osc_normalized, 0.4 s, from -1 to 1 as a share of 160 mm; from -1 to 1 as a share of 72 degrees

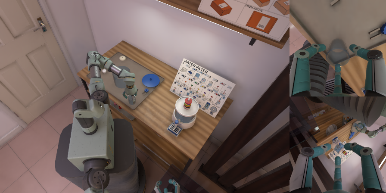R 355 -249 298, -1 77 -64, -1 64 77, 40, tips 0 -28 147, 24 14 147, -24 14 147. L 212 449 64, 0 0 -100, 71 70 0, 71, tips 0 43 147, 38 -22 146, -37 -22 147. Base. Camera 254 -421 1268, 4 59 -81, 100 -9 -2

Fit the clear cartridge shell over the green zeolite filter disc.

[0.000, 0.000, 0.000, 0.000, 0.000, 0.000, 0.43, 0.000, 0.000, 0.000, 0.000, 0.000, 0.000, 0.000, 0.000, 0.000, 0.000, 0.000, 0.000, 0.000, 0.000, 0.000, 0.16, 0.000, -0.050, 0.005, -0.035, 0.018, 0.000, 0.036, 0.015, 0.000, 0.000, 0.000, 0.000]
